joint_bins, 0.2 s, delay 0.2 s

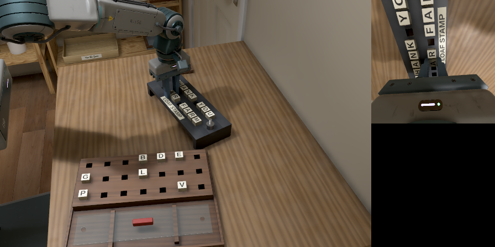R joints -139 -64 -123 83 -56 64 104, 649 -90 60, 0 0 -100, -98 -22 0, 19. Torso joints 557. Camera 449 -896 697, 21 70 -68, 95 -31 -2

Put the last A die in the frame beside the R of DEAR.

128 128 128 128 128 128 128 69 128
